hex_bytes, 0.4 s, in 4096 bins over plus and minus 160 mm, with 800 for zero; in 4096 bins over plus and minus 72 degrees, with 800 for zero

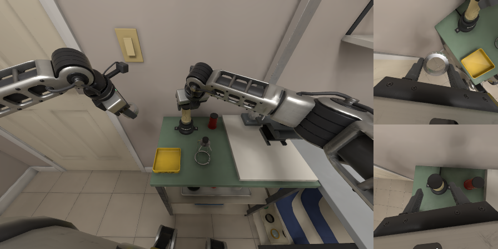R 5 331 439, -15 85 51, 96 0 29, 66. L -217 289 363, 10 88 46, 65 29 -70, 59. Base. Head 11 45. Camera 506, 0 71 70, 100 0 0

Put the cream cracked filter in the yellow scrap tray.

8077FD82480080080065980080080080080080098E800800800800800
